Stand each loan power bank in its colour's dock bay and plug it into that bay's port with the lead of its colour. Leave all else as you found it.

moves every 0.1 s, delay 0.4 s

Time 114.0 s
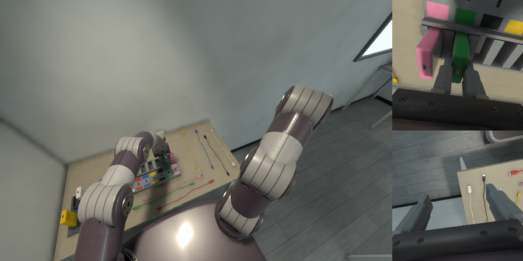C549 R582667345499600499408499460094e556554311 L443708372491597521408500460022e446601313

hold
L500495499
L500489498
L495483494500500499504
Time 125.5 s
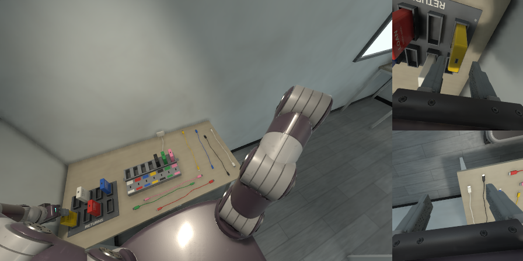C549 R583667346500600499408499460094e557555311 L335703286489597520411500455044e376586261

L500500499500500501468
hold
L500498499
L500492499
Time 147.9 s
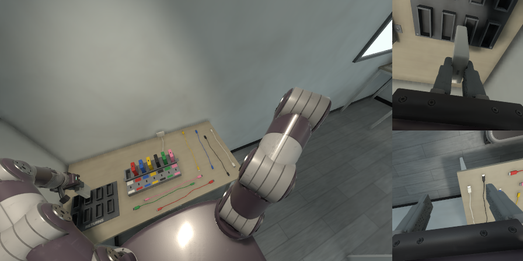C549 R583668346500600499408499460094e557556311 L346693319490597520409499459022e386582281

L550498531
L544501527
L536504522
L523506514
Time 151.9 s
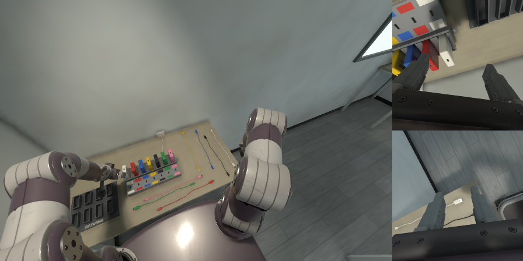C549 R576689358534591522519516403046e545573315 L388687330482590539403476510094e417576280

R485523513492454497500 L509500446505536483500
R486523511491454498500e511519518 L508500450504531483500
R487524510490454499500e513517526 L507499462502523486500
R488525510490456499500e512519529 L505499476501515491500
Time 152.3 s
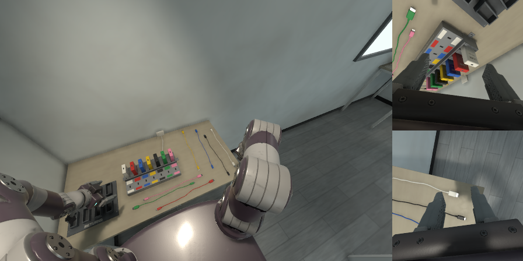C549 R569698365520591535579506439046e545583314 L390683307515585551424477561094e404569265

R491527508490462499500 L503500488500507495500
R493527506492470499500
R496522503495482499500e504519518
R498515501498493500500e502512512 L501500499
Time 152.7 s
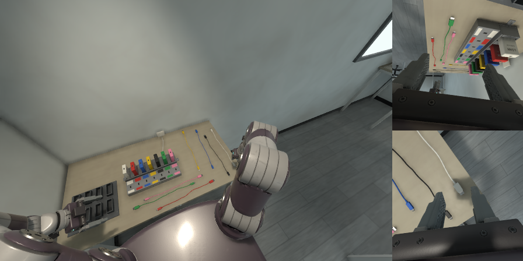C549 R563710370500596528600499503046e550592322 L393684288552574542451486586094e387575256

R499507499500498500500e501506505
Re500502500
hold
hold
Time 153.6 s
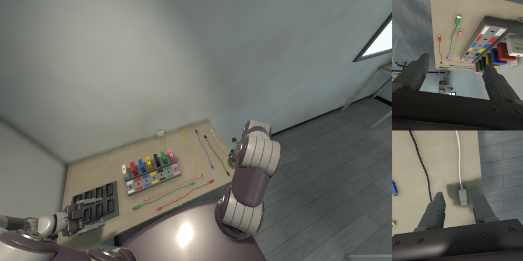C549 R560722372493599516591500541046e552603333 L393684287555573540454487588094e384577255

R501500498500500500482
R503505497500501500500
R505510497
R506515496500502500500
R506518496
R504515497
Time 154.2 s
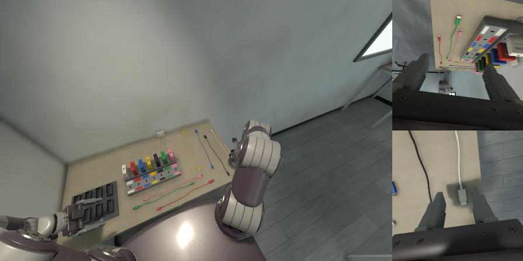C549 R560722372493599516591500541031e553603333 L393684286555573540454487588094e384577255

R501510498501501500472
R500504499
R500501499500500500500
hold
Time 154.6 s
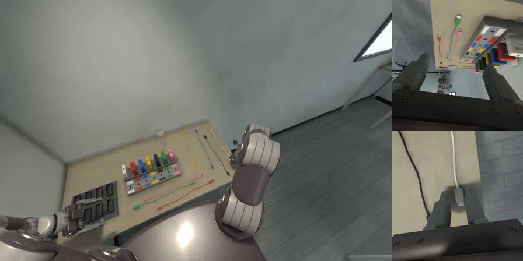C549 R562728371493599516592500539028e554609333 L393684286555573540453487588094e384577255

R500500499
R499498499500505500500
R499497498500512500500
R497497497500524500500
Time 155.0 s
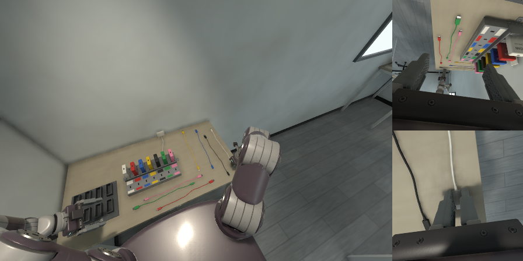C549 R563731371493598516593500538015e555612333 L393684287555573540453487588094e384577255

R495497496500536500500
R494498495500543500500
R495500494500546500500
R495500494500547500500
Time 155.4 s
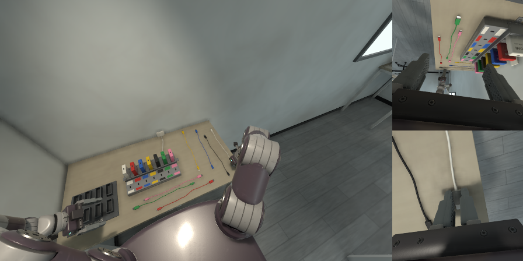C549 R562731370495599516595500530015e554610333 L393684286555573540454487588094e384577255

R495499493500548500500
R495499492500548500500
R494499492500547500500
R493500492500545500500
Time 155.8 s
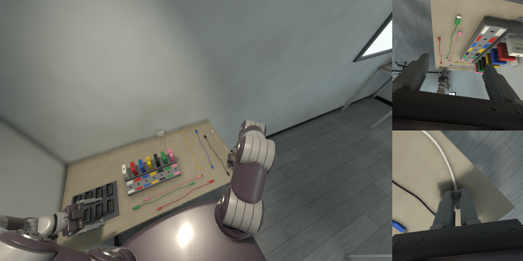C549 R560730369505598517595500469015e551607339 L393684287555573540453487588094e384577255

R494500493500541500500
R496501495500529501500
R497503496500517501500
R499502497500508500500
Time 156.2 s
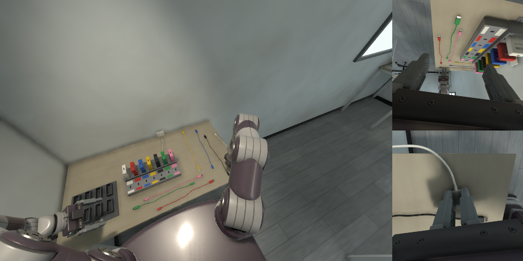C549 R558730366515598509550500413015e546605346 L393684286555573540453487588094e384577255

hold
R500500499
hold
R500500499500500501515
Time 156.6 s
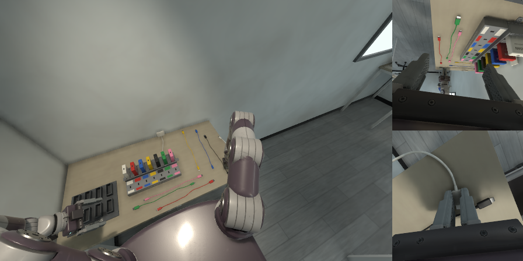C549 R556731364517598501506500400015e543606350 L394684286555573540453487588094e384577255

hold
R500499500500500500500
hold
R501499499
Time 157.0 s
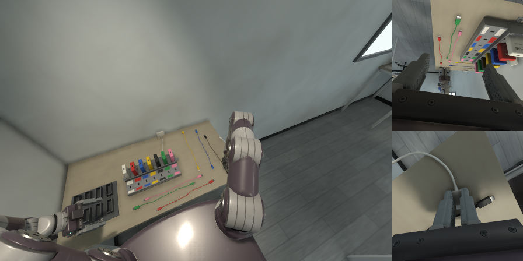C549 R556731364518598501504500400015e543606350 L393684286555573540453487588094e384577255

R501494499
R500488500501498501516
R499484500502492505500
R499483501504485509500
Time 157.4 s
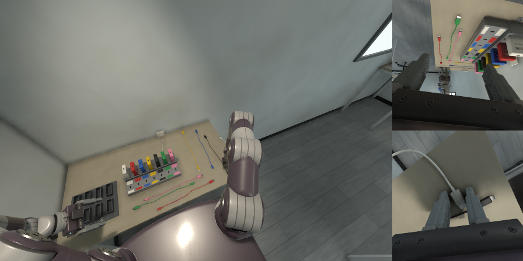C549 R555731364517598501504500400030e543606350 L393684286555573540454487588094e384577255

R499488502507475514500
R498494502510467518500
R497496502513463518500
R497497502516461517500
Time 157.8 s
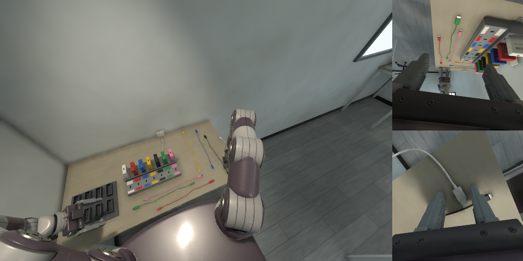C549 R555727364514599503509502400046e544601348 L394684286555573540454487588094e384577255

R498497502518461516500
R498496502520461514500
R498496501522461512500
R499496501523462511500
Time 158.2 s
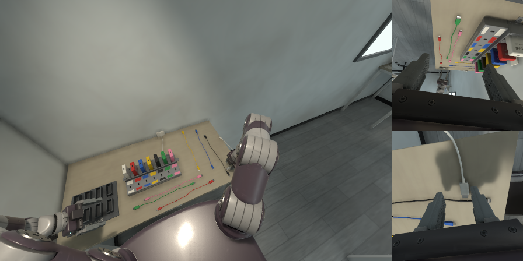C549 R554723365486598517549522416046e555600338 L393684286555573540454487588094e384577255

R499496500523462510500
R499496499524463508500
R500497499525463507500
R500497498526463506500
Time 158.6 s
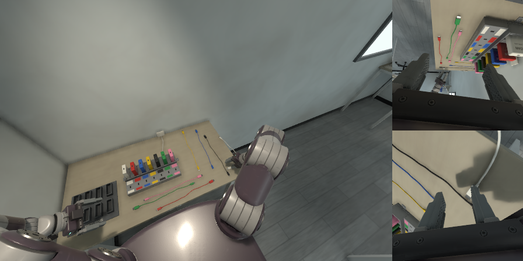C549 R553722366453585525578553467046e566609330 L393684287555573540454487588094e384577255

R500497497526463505500
R501497497526464504500
R502498497525463503500
R503499497525462501500
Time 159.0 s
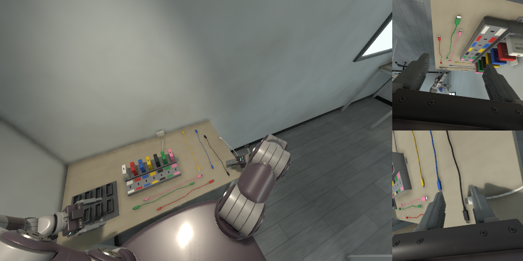C549 R552721367430569518570563533046e572621329 L393684287555573540454487588094e384577255

R503499496524462500500
R504499497523462499500
R506500498520464498500
R508500499516468497500
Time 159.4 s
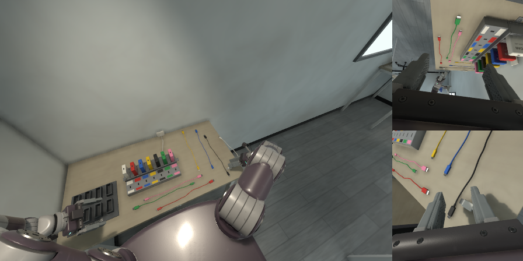C549 R553720366420560500531542585046e573632331 L393684287555573540454487588094e384577255

R509499500511477497500
R508498500507486498500
R504499500503494499500
R501499500
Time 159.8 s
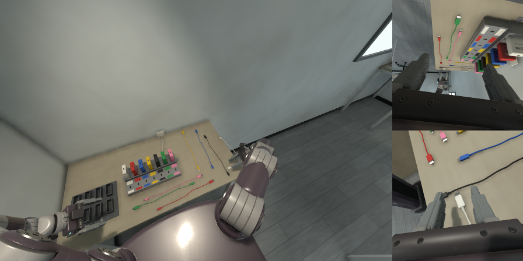C549 R555720365428565476477510597046e569638334 L393684286555573540453487588094e384577255

R500499499
hold
R499500499500501500479
R496506497500502500500
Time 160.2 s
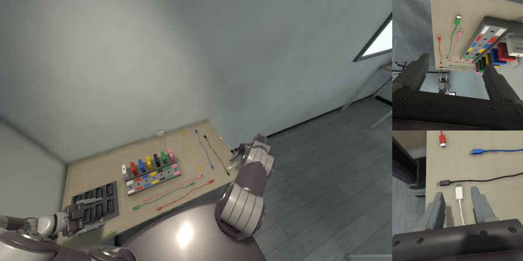C549 R558720365437571468454500589046e567639336 L393684286555573540454487588094e384577255

R492513495500503500500
R490517494499504500500
R492518495500504500500
R495515497
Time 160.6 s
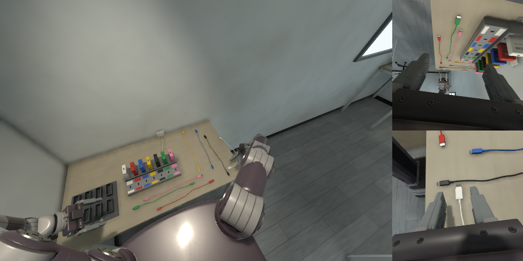C549 R558720365437571468455500589028e567639336 L393684286555573540454487588094e384577255

R498510498
R500505499
R501503500500500499500
R501503500500500499475
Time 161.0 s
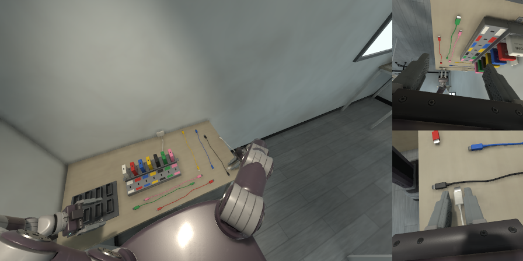C549 R555728363435570471460500592025e566642335 L393684286555573540454487588094e384577255

hold
hold
hold
hold
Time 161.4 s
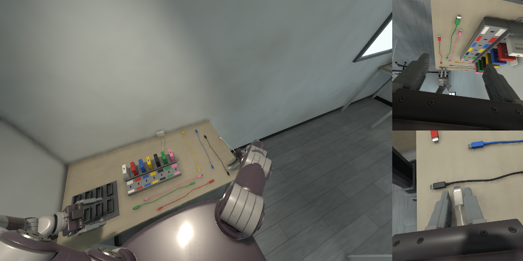C549 R555729364435570471460500592025e566646335 L394684287555573540453487588094e385577256

hold
R500496498
R499487498498502499500
R496472500494507498500
R491461499489513497500
R483454499482521495500
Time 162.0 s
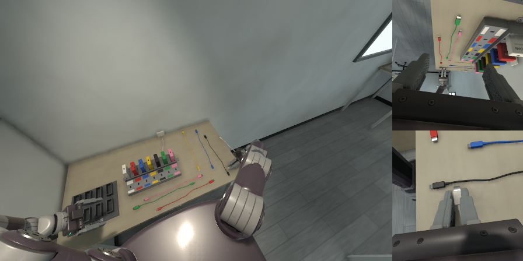C549 R555729364435570471460500592015e566645335 L394684287555573540453487588094e384577256

R478451499475528494500
R476450499471532493500
R475450499469533493500
R473451499468533494500
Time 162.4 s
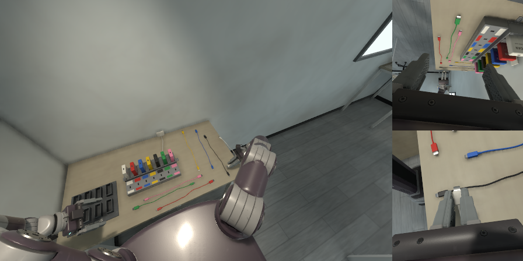C549 R552719363434570472470510595015e565631336 L393684286555573540454487588094e384577255

R472453499467533494500
R469457498467533494500
R465460497467532495500
R462462496466531495500
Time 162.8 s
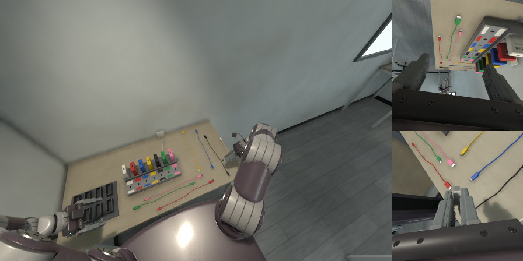C549 R542699363430568476517548586015e562608336 L393684286555573540454487588094e384577255

R461464495465531495500
R461464495465531496500
R461464495465530496500
R462465495465529496500
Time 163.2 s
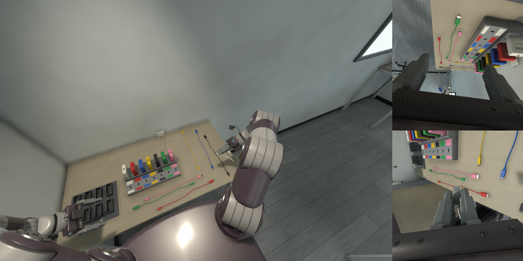C549 R528680363426564480555576536015e555590334 L393684286555573540454487588094e384577255

R462466495465528497500
R461471493467526497500
R460479489471522497500
R458495482479515498500
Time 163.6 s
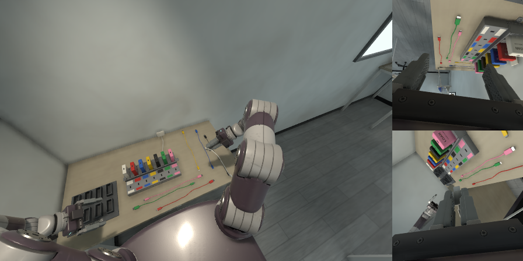C549 R511666361422560483562571467015e546576330 L393684286555573540454487588094e384577255

R457509477488508498500
R456519472494504498500
R455524469496502498500
R455527468497500498500
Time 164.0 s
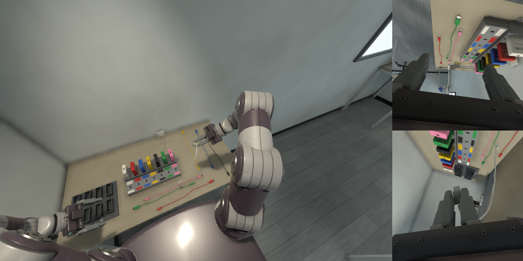C549 R494654358420558485543539419015e536566325 L394684287555573540454487588094e384577255

R456527468498500498500
R456526468498500498500
R456526469498500498500
R455527469499501498500
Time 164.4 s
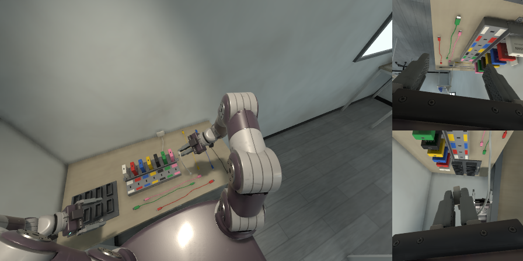C549 R475662347421559484538527411015e525567324 L394684287555573540454487588094e385577255

R455527470498501498500
R456527476497500497500
R456528483497500496500
R456528490496500496500
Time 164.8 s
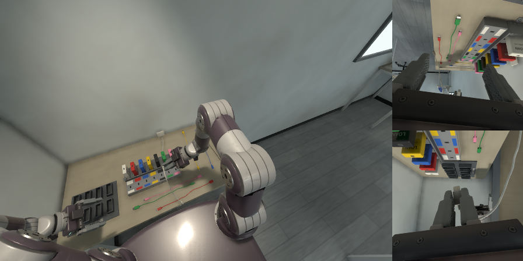C549 R455674333423561481539522411015e509573323 L394684287555573540453487588094e385577255

R456528496495501495500
R456529499495501495500
R456529499496500495500
R459528501496500495500
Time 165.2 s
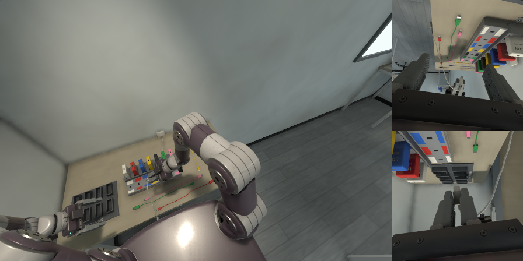C549 R435687323426564479540516410015e492584319 L394684287555573540453487588094e385577256

R463527503496501496500
R471526507498501497500
R479523510
R488516509500501500500
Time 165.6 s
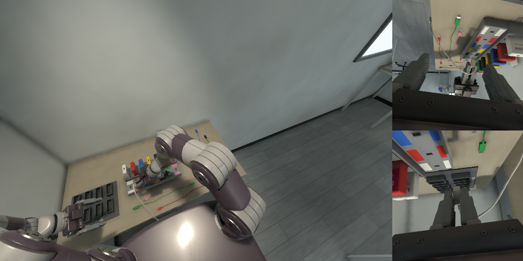C549 R416700321432568473541506409015e478597318 L394684287555573540453487588094e385577255

R494510507
R497504504
hold
hold
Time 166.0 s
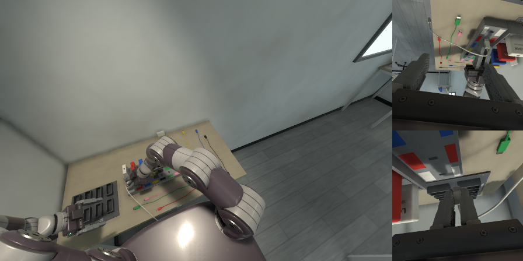C549 R403712324436571471541500409015e471612319 L394684287555573540453487588094e385577255

hold
hold
R503502505
R504505510
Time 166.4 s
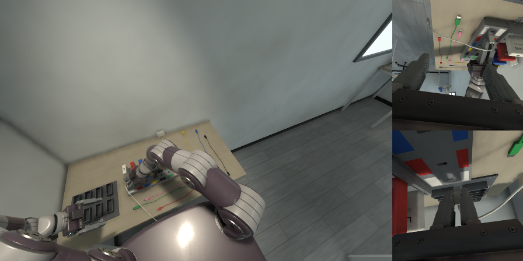C549 R400715326435571471540500409015e470616319 L394684286555573540453487588094e385577255

R502504507
R500501502
R500502499
R501504498
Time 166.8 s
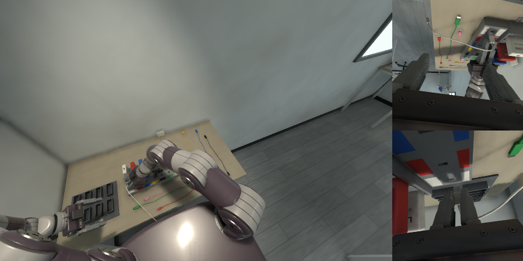C549 R401715327435571471541500409015e470617320 L394684287556573540453487588094e385577256

R501505499
R501504500
R501504500
R501504499
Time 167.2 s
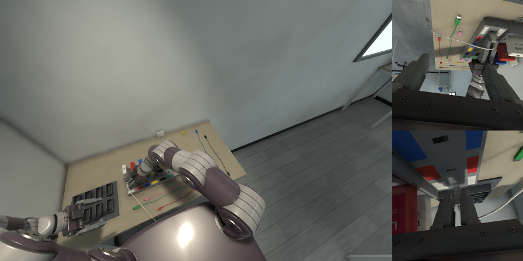C549 R401717329435571471541500409015e470619321 L394684286556573540453487588094e385577255

R501504499
hold
hold
R501505499
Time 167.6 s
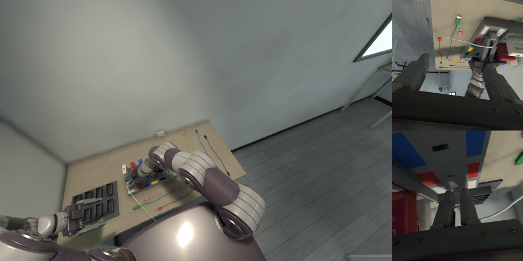C549 R400719329435570471541500409015e470622321 L394684287555573540453487588094e385577256

R501507499
R501509499
R501511499
hold
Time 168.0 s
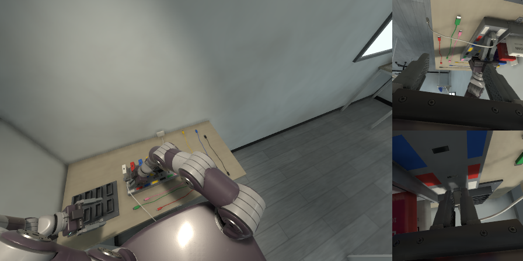C549 R400719329435570471541500409015e470622321 L394684287555573540454487588094e385577256

hold
hold
R501503498
R501500498500500499515
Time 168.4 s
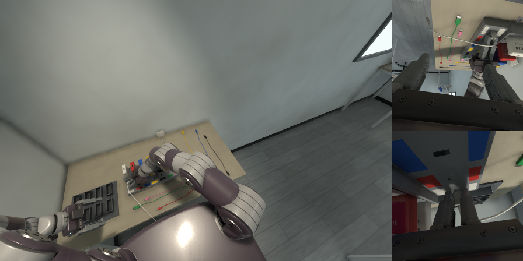C549 R400720329434569471541500409015e470624322 L393684287555573540454487588094e384577256

R501499498
hold
hold
R502497499
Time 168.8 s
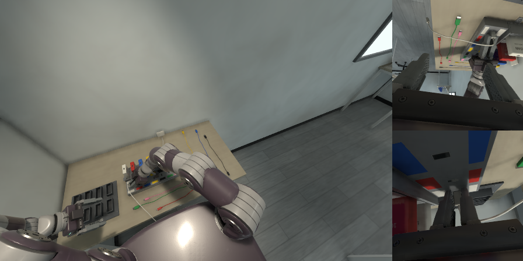C549 R400721329435570471541500409020e470624321 L394684287555573540453487588094e385577256

R505493500
R509488500
R517482494e507477499 Le500501500
R524479486501500499504
